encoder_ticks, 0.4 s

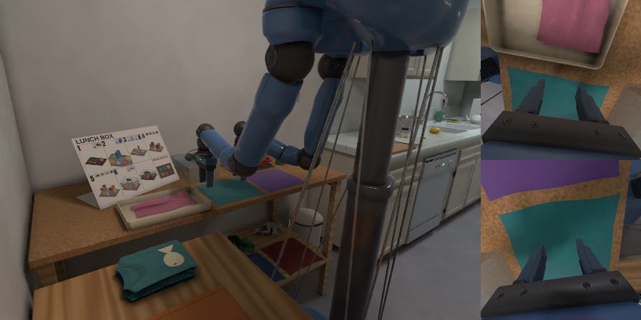R joints -5 3 110 -1 -111 -60, 453 -187 66, 4 -1 -100, -91 42 -4, 57. L joints -29 26 78 0 -103 -86, 529 -30 67, 1 -1 -100, 91 -42 2, 57. Torso joints 745. Base. Camera -180 866 516, 49 -82 -29, -85 -52 2
1992,2085,3297,2038,789,1360,57,1722,2340,2941,2048,873,1066,57,745,0,0,2048

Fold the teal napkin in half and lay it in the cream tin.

2055,2061,3245,2045,843,1300,57,1679,2356,2837,2052,952,1109,57,745,0,0,2048
